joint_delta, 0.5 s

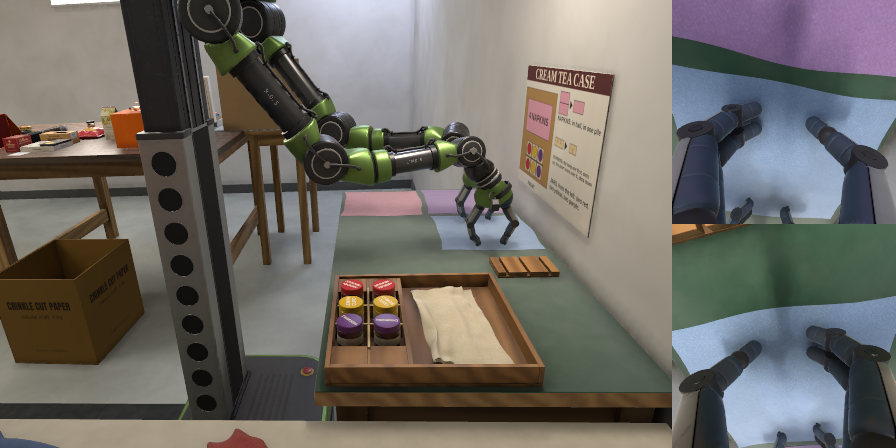R joints -13 28 67 -14 -57 -158, 691 -106 17, 0 -1 -100, -100 9 0, 46, tips 0 -32 145, 12 31 146, -12 31 146. L joints -16 30 63 -14 -55 -158, 697 71 17, 1 -1 -100, 100 4 1, 45, tips 0 32 146, 12 -31 146, -12 -31 146. Torso joints 670. Base. Camera 388 -1215 487, -7 93 -35, 100 6 -5

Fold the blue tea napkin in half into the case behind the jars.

R500503487498509503489t500512501i500500500m500500500 L501502489500507502501t500501500i500500500m500499501 T499 B500500500
